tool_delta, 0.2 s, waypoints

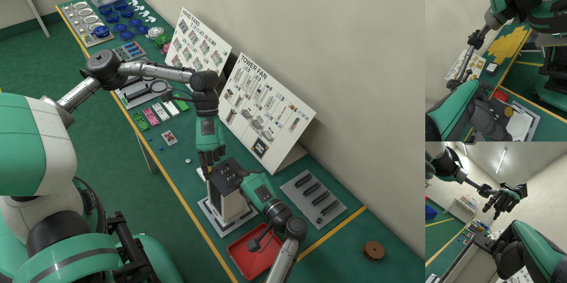R 42 744 423, -39 70 60, -39 -71 58, 0, tips 21 43 80, 17 46 124, 6 43 75, -10 40 66, -22 39 59. L -44 680 469, 2 100 1, -6 0 100, 71, tips 15 12 123, 15 -105 124, 6 -43 78, -10 -40 66, -21 -39 59. Base. Camera 985, -3 79 61, 100 4 0

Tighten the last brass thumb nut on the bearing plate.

R499495505501500500500t500501500i499497498m500500500r500500500l500500500 L499500501500500500501t500501500i500499500m500499497r500500500l500500500
